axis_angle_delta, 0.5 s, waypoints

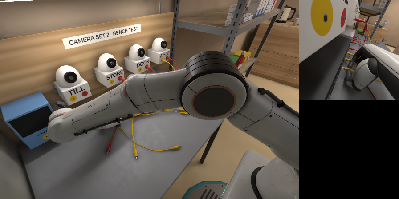R 725 197 816, 36 -20 -91, -5 -98 19, 0, tips 24 52 155, 26 77 157, 9 65 87, -15 62 78, -32 61 71. Base. Camera 240 401 1344, 55 -55 -63, -71 -71 0

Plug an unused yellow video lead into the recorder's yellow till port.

position: 0.3 0.1 0.0; rotation: 0.02 -0.99 0.17 0.3; gripper: 0.0; thumb: 0.5 2.1 -1.1; index: 0.5 -2.0 -1.2; middle: 0.0 0.0 0.1; ring: 0.0 0.0 0.0; little: 0.0 0.0 0.0
base: 0.0 0.0 0.0
